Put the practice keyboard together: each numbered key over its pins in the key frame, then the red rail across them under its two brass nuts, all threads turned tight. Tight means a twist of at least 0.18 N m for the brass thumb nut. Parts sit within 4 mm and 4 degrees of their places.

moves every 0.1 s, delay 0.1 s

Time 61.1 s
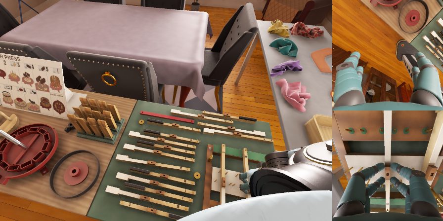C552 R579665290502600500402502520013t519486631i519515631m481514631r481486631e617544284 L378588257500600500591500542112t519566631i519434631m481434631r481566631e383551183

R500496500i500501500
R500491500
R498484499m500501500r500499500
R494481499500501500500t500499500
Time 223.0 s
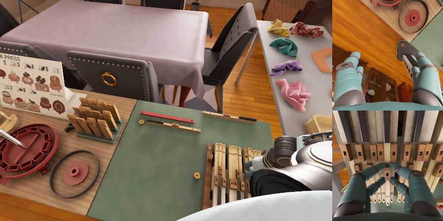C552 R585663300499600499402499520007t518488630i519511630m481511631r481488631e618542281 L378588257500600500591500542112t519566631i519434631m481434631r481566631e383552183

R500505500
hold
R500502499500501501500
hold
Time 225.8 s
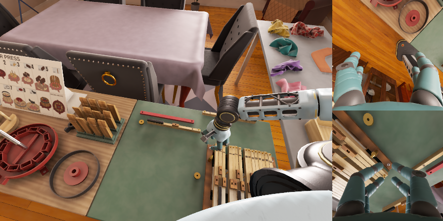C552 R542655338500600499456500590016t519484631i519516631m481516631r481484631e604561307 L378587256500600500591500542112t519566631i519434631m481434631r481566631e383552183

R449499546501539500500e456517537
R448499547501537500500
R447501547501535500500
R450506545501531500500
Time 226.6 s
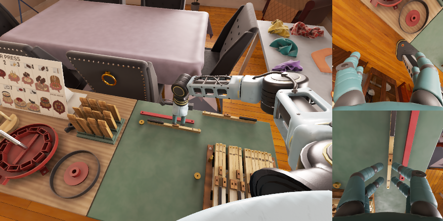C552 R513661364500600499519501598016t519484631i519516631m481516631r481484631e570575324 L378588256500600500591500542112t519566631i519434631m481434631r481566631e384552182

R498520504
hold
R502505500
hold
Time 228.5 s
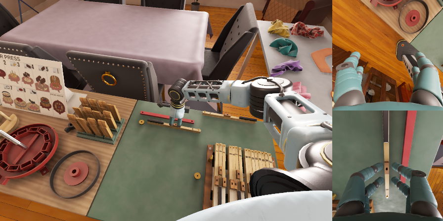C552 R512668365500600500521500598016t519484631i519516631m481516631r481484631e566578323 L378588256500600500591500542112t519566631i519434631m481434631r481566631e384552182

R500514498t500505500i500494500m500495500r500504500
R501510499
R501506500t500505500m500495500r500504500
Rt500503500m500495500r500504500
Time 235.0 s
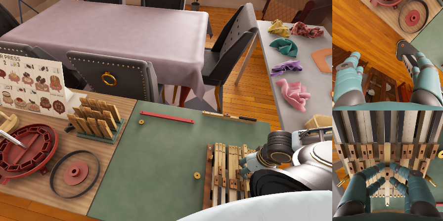C552 R578658301499600499402500520007t519488631i519511631m481511631r481488631e618542279 L378588257500600500591500542112t519566631i519434631m481434631r481566631e383552183

hold
hold
hold
R500503500
R500505500500499499500
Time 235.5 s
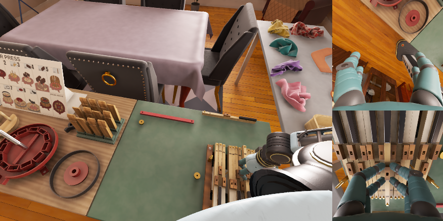C552 R578659301499600499402500520007t519488631i519511631m481511631r481488631e618542280 L378588257500600500591500542112t519566631i519434631m481434631r481566631e383552183

R500506500500500499500
R501506500i501492497m501495498r501507497
R501507500
R501508501
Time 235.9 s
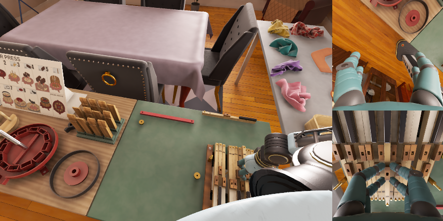C552 R578661301500600499402500520007t519488631i519511631m481511631r481488631e618544282 L378588257500600500591500542112t519566631i519434631m481434631r481566631e383552183

R500509500
R500509500
R501507499
R501505499
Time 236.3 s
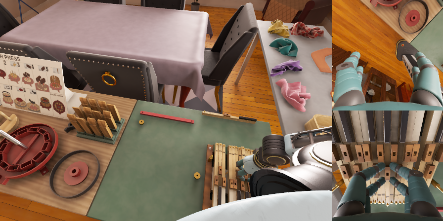C552 R578664302500600498402500520007t519488631i519511631m481511631r481488630e617546284 L378588257500600500591500542112t519566631i519434631m481434631r481566631e383552183

Ri501491497m501493498r501507497
Rt499505498i501490496m501492497r501508496
Ri501490496m501491497r501510496
Rt500506498i501490496m501492497r501510496
Ri501490496r501509496
Rt500504499i501492497m501494498r501507497
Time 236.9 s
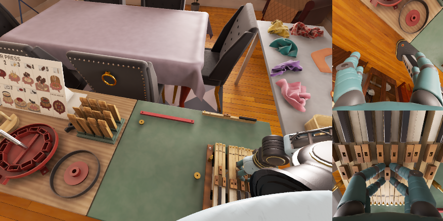C552 R579664302500600498402500520006t519488630i519511631m481511631r481488630e617546284 L378588257500600500591500542112t519566631i519434631m481434631r481566631e383552183

Rt500501499i500497499m500498499r500502499
Rt500499500i500501500m500501500r500499500
Rt500497500i500504500m500504500r500497500
Rt500496500r500497500
hold
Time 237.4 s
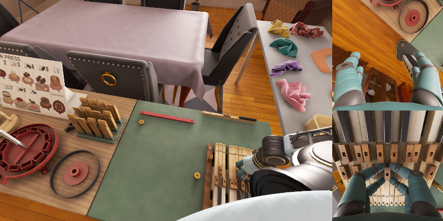C552 R579665302500600498402500520006t519488629i519511630m481511630r481487630e617546284 L378588257500600500591500542112t519566631i519434631m481434631r481566631e383552183

Ri500504501m500504501
Rt500495502i500505502r500497501
Rt500494502i500506502m500506502r500496501
R501498499i500507502
R501493500t499493502i500508502m500507502r500495501
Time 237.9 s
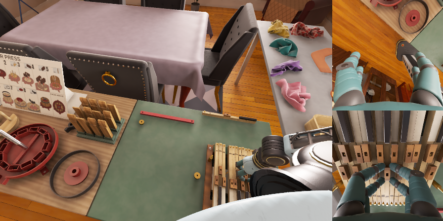C552 R579664302500600498402500520007t519488629i519511630m481511630r481486630e617546284 L378588257500600500591500542112t519566631i519434631m481434631r481566631e383552183

R501487501t499493502i500508502m500507502
R501482506501499500500t499493502i500507502m500506501r500496501
R501483521501494500500i500504501r500501500
R501488538501487501500t500501500i500500499m500501500e500502501
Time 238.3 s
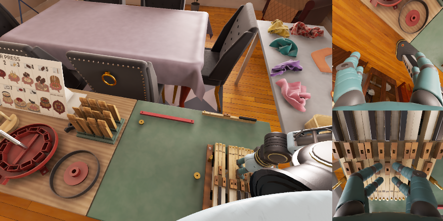C552 R578659304500600499402500518022t518480632i519519632m481518632r481482631e618543281 L378588257500600500591500542112t519566631i519434631m481434631r481566631e383552183

R502494555500477501500t501503499i500498499m500499499r500502500
R502497565500469500500
R503498567500463500500t501502500m500498500
R503499565501460500500m500499500
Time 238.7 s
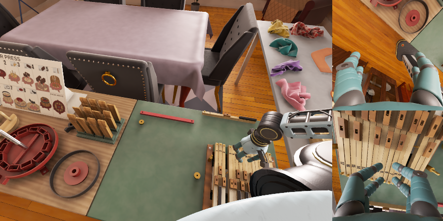C552 R579658324500600499401500486018t519483631i519517631m481517631r481484631e616547287 L378588257500600500591500542112t519566631i519434631m481434631r481566631e383552183

R503499562501458500500r500499500
R502499560501458500500
R502499559501457500500
R502500560501457500500
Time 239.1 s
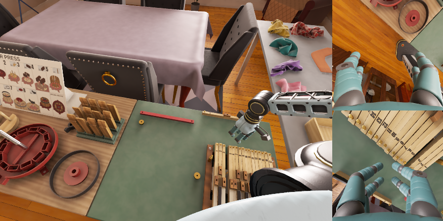C552 R580657346500600499419499441017t519484631i519517631m481517631r481483631e612554296 L378588256500600500591500542112t519566631i519434631m481434631r481566631e383552183

R503500561501458500500
R503501563502459500500
R503504560502464500500e468520535
R503508555502469499500
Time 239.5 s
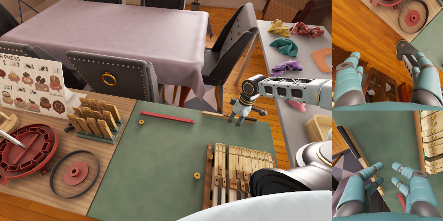C552 R580658367499600499456498410017t519484631i519517631m481517631r481483631e603562307 L378588256500600500591500542112t519566631i519434631m481434631r481566631e383552182

R503514545502477499500
R503519533501484499500
R502520519501491499500
R502517508
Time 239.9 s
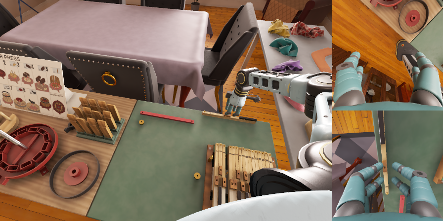C552 R581664380499600499478499403017t519484631i519517631m481517631r481483631e591569316 L378588256500600500591500542112t519566631i519434631m481434631r481566631e384552182

hold
hold
R501501499
hold
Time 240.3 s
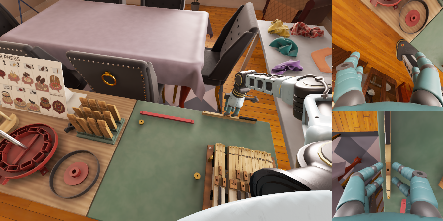C552 R581666381500600500478500402017t519484631i519517631m481517631r481483631e589570316 L378588256500600500591500542112t519566631i519434631m481434631r481566631e383552182

hold
hold
R499506499
R497511499
R497515499
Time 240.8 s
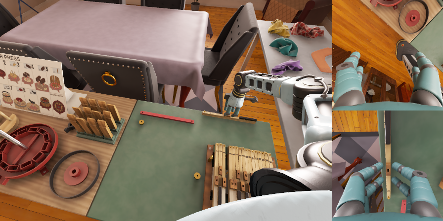C552 R581667381500600500478500402017t519484631i519517631m481517631r481483631e588572317 L378588256500600500591500542112t519566631i519434631m481434631r481566631e383552182

R498513499t500505500i500495500m500495500r500504500
R500510500
Rt500505500m500495500
R501502499t500506500i500495500m500495500r500504500
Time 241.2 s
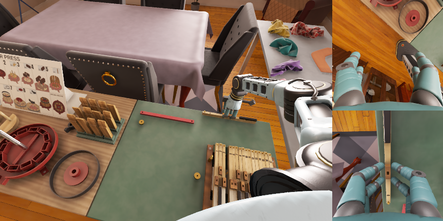C552 R580672381500600500478500402010t519488631i519513631m481513631r481486631e585575317 L378588256500600500591500542112t519566631i519434631m481434631r481566631e383552182

Rt500501500i500501500m500500499r500504500
hold
R500500499t500503499i500497499m500497499r500501500
Rt500507498i500491497m500491498r500504498
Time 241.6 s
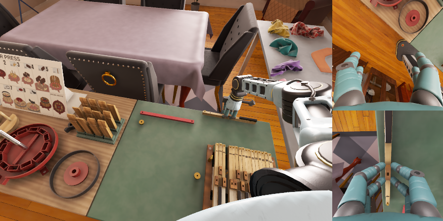C552 R580672381500600500478500402010t519488632i519515631m481514631r481489631e585575317 L378588256500600500591500542112t519566631i519434631m481434631r481566631e383552182

R500498499t500508497i500488496m500488497r500506497
R500491499m500490497r500507497
R500482498500501500500m500492497
R499468493500505500500r500508497
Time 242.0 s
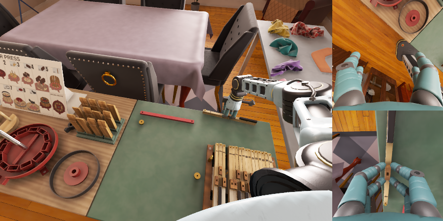C552 R580671381500600500478500402007t519490631i519513631m481510631r481488631e587573317 L378588256500600500591500542112t519566631i519434631m481434631r481566631e383552182

R497459484500512500500t499505498i500491497m500495498r500506498
R493458468500521500500t499506498
R489465452500529500500i500489496m500494497r500508497
R486478441500535501500t500507497i500488495m500492496r500509496
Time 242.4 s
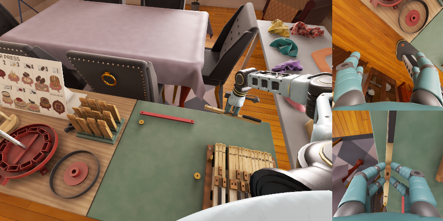C552 R578657372501600501458501409007t519490631i519513631m481510631r481489631e600563310 L378588256500600500591500542112t519566631i519434631m481434631r481566631e383552182

R484488438500538501500
R484496438499540501500
R485499439499541501500m500492497
R485500440499542501500
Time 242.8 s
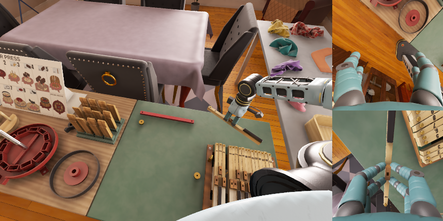C552 R573654352501600501422501437007t519490631i519513631m481510630r481489630e609556300 L378588256500600500591500542112t519566631i519434631m481434631r481566631e383552183

R486500440499542501500
R485500439499541501500
R485500438499540501500
R485501439499536501500i500489496m500495498r500505498
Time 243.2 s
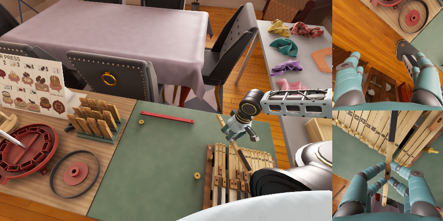C552 R569654335501600501403501475006t519490631i519512631m481508630r481491629e614551293 L378588256500600500591500542112t519566631i519434631m481434631r481566631e383552183

R486500442499532501500
R487501448499526501500
R489500454499520500500
R491501462499514500500
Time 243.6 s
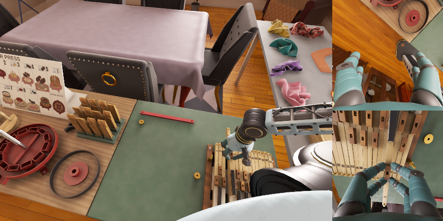C552 R564654316500600501401500511007t519490631i519513631m481508630r481491629e615549289 L378588257500600500591500542112t519566631i519434631m481434631r481566631e383552183

R493502470499509500500
R496503479t499506498i500491497m500499500r500502500
R497503486
hold
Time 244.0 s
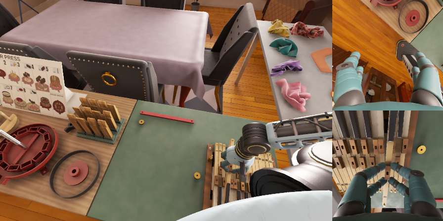C552 R562655306500600500402500522007t519490631i519513631m481508630r481491630e616549289 L378588257500600500591500542112t519566631i519434631m481434631r481566631e383552183

Ri500489496m500498499
hold
hold
hold
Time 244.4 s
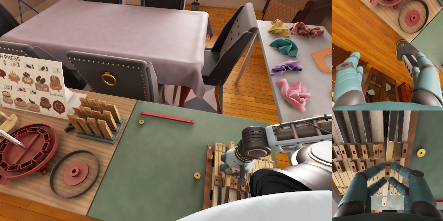C552 R562656305500600500402500522007t519490631i519513632m481509630r481491630e615549289 L378588257500600500591500542112t519566631i519434631m481434631r481566631e383552183

R501500500499494501500
R501501501498489502500
R501501501498490501500
R501502500499494501500
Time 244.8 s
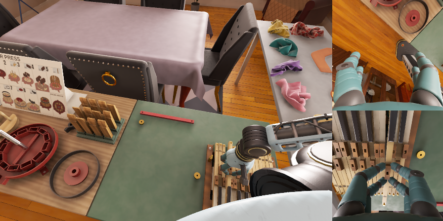C552 R562656305499600498401499512007t519490631i519513632m481509630r481491630e615549289 L378588257500600500591500542112t519566631i519434631m481434631r481566631e383552183

R501503499500498500500
R500505499
R500505499
R500504499
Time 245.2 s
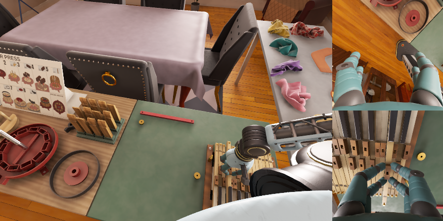C552 R562658305499600498401499511007t519490631i519513632m481509630r481491630e615550290 L378588257500600500591500542112t519566631i519434631m481434631r481566631e383552183

hold
R501501499
hold
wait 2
R501504500
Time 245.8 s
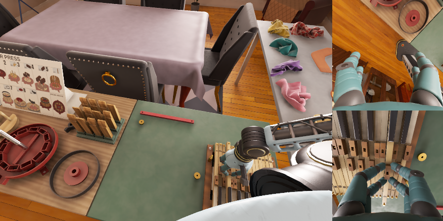C552 R562658305499600498401499511007t519490631i519513632m481509630r481491630e615550290 L378588257500600500591500542112t519566631i519434631m481434631r481566631e383552183

R501507500499501499500
R501508501499500499500
R501506501
R501507501
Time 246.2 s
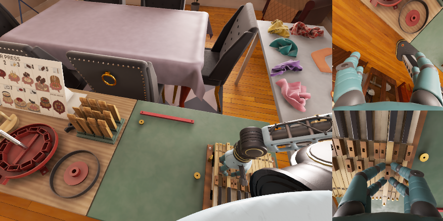C552 R562661306500600497401500511007t519490631i519513632m481509630r481491630e614552292 L378588257500600500591500542112t519566631i519434631m481434631r481566631e383552183

R501508500
R500510499
R500509499
R501507499
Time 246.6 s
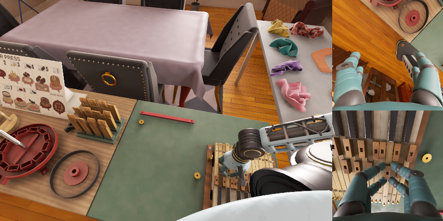C552 R562664306500600497401500511007t519490631i519513632m481509630r481491630e613554293 L378588257500600500591500542112t519566631i519434631m481434631r481566631e383552183

R500505499
hold
hold
Rt500507497i500488495m500497499r500504498
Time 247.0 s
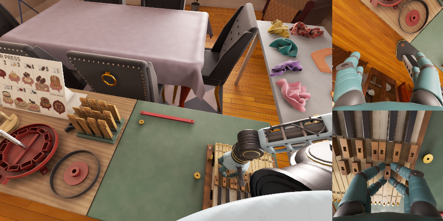C552 R562664306500600497401500511007t519490631i519513631m481508630r481491630e613554294 L378588257500600500591500542112t519566631i519434631m481434631r481566631e383552183

Rt500508497i500487495m500496499r500505498
hold
Rt500506497i500490496m500497499r500504498
Rt500502500i500497499m500499500r500501500
Rt500499500i500501500m500501500r500499500
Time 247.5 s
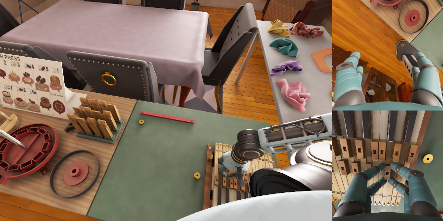C552 R562664306500600497401500511007t519489631i519513631m481508630r481491630e613554294 L378588257500600500591500542112t519566631i519434631m481434631r481566631e383552183

Rt500497500i500504500m500504500r500497500
Rt500494500i500506500m500506500r500494500
Rt500493500i500506500m500508501r500493501
Rt500493500i500507500m500509501r500491501
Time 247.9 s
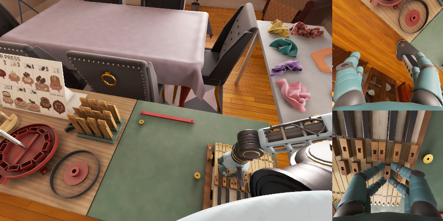C552 R562665306500600497401500511010t519487631i519514630m481510629r481489630e613554294 L378588257500600500591500542112t519566631i519434631m481434631r481566631e383552183

Ri500508501m500510502r500491502
R501501500t500496501m500510502r500491502
R500497500i500505502m500507502r500494502
R499492500t500503499i500498500m500499500r500502500
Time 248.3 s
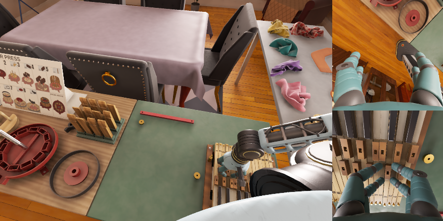C552 R562664306500600497401501511019t519481631i519517630m481514630r481483630e613554294 L378588257500600500591500542112t519566631i519434631m481434631r481566631e383552183

R498486500t500507498i500491498m500492498r500510498
R497480502r500511497
R491479514500496500500t500502499i500496499m500497499r500504498
R483481527500491500500t500495501i500506501m500507501r500494501
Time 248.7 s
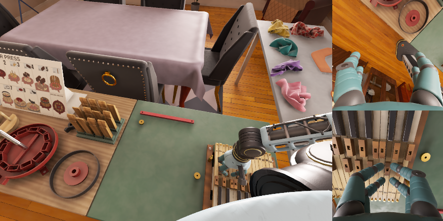C552 R561659307500600497401500510006t519487629i519510629m481508628r481491629e614551292 L378588257500600500591500542112t519566631i519434631m481434631r481566631e383552183

R474487544500483500500t500491502i500511503m500513503r500488503
R468492553500477501500i500511502
R465497557501471501500e476522535
R464498556501468501500e471520537
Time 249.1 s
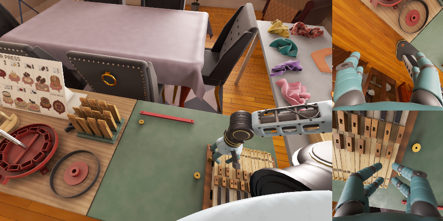C552 R551655323500600497401500486025t519479631i519520631m481520631r481480631e609558300 L378588257500600500591500542112t519566631i519434631m481434631r481566631e383552183

R466499555502465500500e468516537
R467499553501464500500r500499500
R468499552501463501500
R468499551501463501500
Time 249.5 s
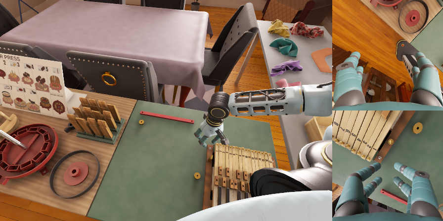C552 R541655340501600498413500452027t519479631i519522631m481521631r481479631e598563312 L378588256500600500591500542112t519566631i519434631m481434631r481566631e383552182

R468499551502464501500
R467500552502464501500
R467502554502465501500
R467506554501467501500
